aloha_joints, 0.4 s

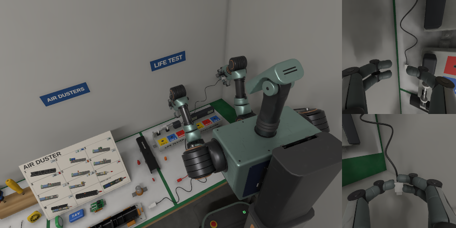R joints 49 -16 105 -17 -112 -10, 647 -166 1055, 66 -1 -75, 75 9 66, 7, tips 0 -15 130, 12 4 131, -12 13 130. L joints 38 -15 102 -19 -113 -3, 620 178 932, 45 6 -89, -89 -2 -45, 27, tips 0 23 130, 12 -21 131, -12 -21 131. Torso joints 594. Base. Camera -309 385 1731, 74 -15 -65, -29 -95 -12
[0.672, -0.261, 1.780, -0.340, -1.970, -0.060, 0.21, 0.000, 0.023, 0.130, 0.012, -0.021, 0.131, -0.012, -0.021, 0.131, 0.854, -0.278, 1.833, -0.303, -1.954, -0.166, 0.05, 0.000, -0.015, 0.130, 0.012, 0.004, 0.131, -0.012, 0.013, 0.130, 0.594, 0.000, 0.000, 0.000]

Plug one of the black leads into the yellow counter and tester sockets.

[0.672, -0.261, 1.780, -0.340, -1.969, -0.060, 0.21, 0.000, 0.022, 0.129, 0.012, -0.021, 0.131, -0.012, -0.021, 0.131, 0.865, -0.282, 1.918, -0.283, -1.931, -0.188, 0.00, 0.000, -0.004, 0.124, 0.012, -0.006, 0.125, -0.012, 0.004, 0.126, 0.594, 0.000, 0.000, 0.000]
